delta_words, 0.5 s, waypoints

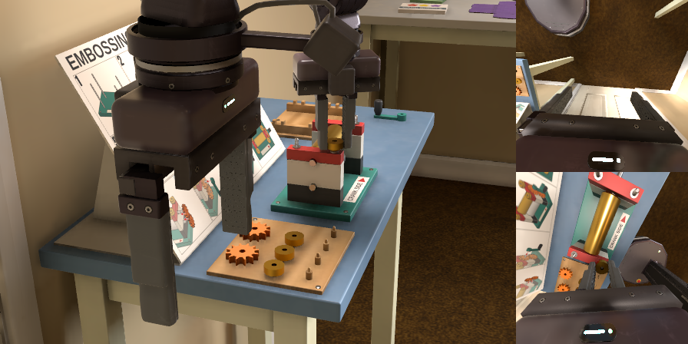R 98 371 991, 0 100 0, 99 0 11, 23. L -43 242 435, 0 100 0, -36 0 -93, 110. Base. Camera 484, -1 39 92, 100 2 0

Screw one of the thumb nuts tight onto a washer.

R near 1 cw 62 close 8 L right 0 tipaway 0 B500500500
